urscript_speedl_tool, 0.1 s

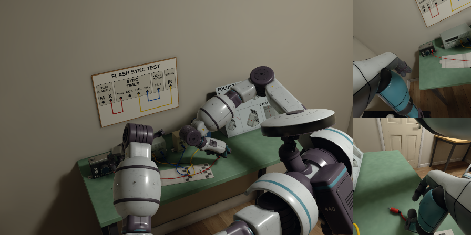R 154 1105 1496, 11 89 44, 97 0 -23, 11, tips 24 36 134, 26 81 135, 8 54 93. L -227 836 1045, 0 100 0, 72 0 -69, 119, tips 22 14 152, 30 -130 154, 6 -130 154. Base. Camera 1162, -3 50 86, 100 6 0

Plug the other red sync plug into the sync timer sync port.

speedl(in_tool([0.078, 0.001, 0.125, -0.06, 0.01, 0.12]), a=5) # right
rq_move(230) # right
set_thumb([0.000, 0.000, 0.000]) # right
set_index([0.000, 0.000, 0.000]) # right
set_middle([0.000, 0.000, 0.000]) # right
speedl(in_tool([0.000, 0.000, 0.000, 0.00, 0.00, 0.00]), a=5) # left
rq_move(0) # left
set_thumb([0.000, 0.000, 0.000]) # left
set_index([0.000, 0.000, 0.000]) # left
set_middle([0.000, 0.000, 0.000]) # left
set_base([0.000, 0.000, 0.00])
